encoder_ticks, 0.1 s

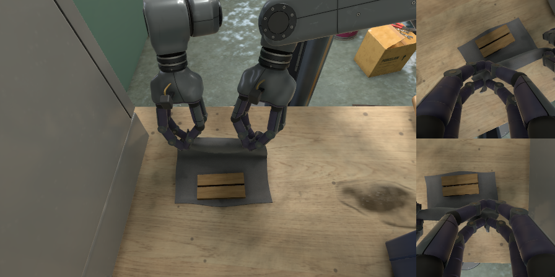R joints 35 9 -63 98 28 -84 111, 585 168 100, 26 28 -92, 73 -68 -1, 0, tips 22 -4 177, 22 8 178, -22 11 176, -22 -9 176. L joints 61 81 -87 131 -137 68 -8, 468 281 99, 41 15 -90, 34 -94 0, 0, tips 22 5 177, 22 -7 178, -22 -12 176, -22 9 177. Torso joints 824. Camera 699 478 582, -27 -47 -84, -76 64 -11
2443,2147,1326,3164,2367,1096,3308,0,22,-4,177,22,8,178,-22,11,176,-22,-9,176,2746,2971,1054,3544,484,2825,1958,0,22,5,177,22,-7,178,-22,-12,176,-22,9,177,824

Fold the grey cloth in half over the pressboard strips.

2465,2096,1320,3081,2351,1110,3327,0,22,21,162,22,-30,155,-22,-23,157,-22,26,156,2738,2974,1052,3498,498,2783,1915,0,22,-19,162,22,31,154,-22,22,157,-22,-27,155,824
